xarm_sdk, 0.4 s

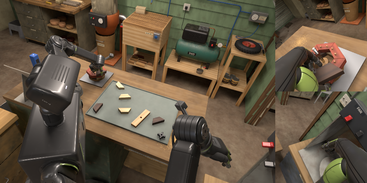R 490 -198 430, 0 0 -100, 100 0 0, 96, tips 15 -12 123, 21 106 124, 4 106 125, -13 107 122, -28 104 102. L 182 744 97, 16 14 -98, 47 -88 -5, 29, tips 15 -16 124, 15 -77 125, 7 -44 74, -10 -41 64, -21 -39 57. Base. Camera 185 -458 991, 18 72 -67, 98 -19 7
right.set_servo_cartesian([490.3, -197.6, 429.6, -179.8, 0.0, 90.0])
right.set_gripper_position(850)
right.move_thumb(14.9, -12.0, 123.1)
right.move_index(21.1, 105.6, 124.2)
right.move_middle(3.9, 106.3, 125.3)
right.move_ring(-12.5, 106.7, 121.6)
right.move_little(-28.1, 104.4, 102.2)
left.set_servo_cartesian([182.3, 743.7, 96.8, -177.2, -11.9, 27.8])
left.set_gripper_position(260)
left.move_thumb(14.8, -16.0, 124.0)
left.move_index(14.7, -77.1, 125.1)
left.move_middle(6.6, -43.6, 74.0)
left.move_ring(-10.0, -40.6, 63.7)
left.move_little(-21.1, -39.0, 57.1)
base.move(0.0, 0.0, 0.0)

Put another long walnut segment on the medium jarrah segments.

right.set_servo_cartesian([489.8, -198.0, 429.8, -179.8, 0.0, 90.0])
left.set_servo_cartesian([173.1, 723.0, 140.7, -177.6, -10.4, 37.0])
left.set_gripper_position(214)
left.move_thumb(15.8, -21.0, 124.0)
left.move_index(15.7, -72.1, 125.1)
left.move_middle(6.6, -43.7, 74.2)
left.move_ring(-10.0, -40.6, 65.0)
left.move_little(-21.1, -39.1, 59.1)
